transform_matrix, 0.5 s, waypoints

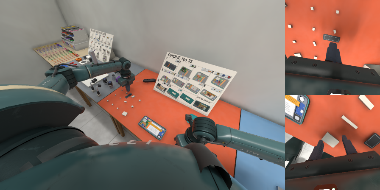R 306 -69 53, 0 2 -100, 60 -80 -1, 54. L 503 376 64, 0 0 -100, 96 -29 0, 0. Base. Head 28 47. Camera 99 38 558, 60 32 -73, 47 -88 0
right matrix: 0.799 0.602 0.004 0.306 0.602 -0.799 0.015 -0.069 0.012 -0.010 -1.000 0.053; gripper: 0.054
left matrix: 0.286 0.958 -0.004 0.503 0.958 -0.286 0.001 0.376 0.000 -0.004 -1.000 0.064; gripper: 0.000
base: 0.000 0.000 0.000
head: 0.494 0.820

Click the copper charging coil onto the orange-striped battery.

right matrix: 0.961 0.278 0.000 0.279 0.278 -0.961 0.009 -0.146 0.003 -0.008 -1.000 0.052
left matrix: 0.286 0.958 -0.004 0.503 0.958 -0.286 0.002 0.376 0.001 -0.004 -1.000 0.064
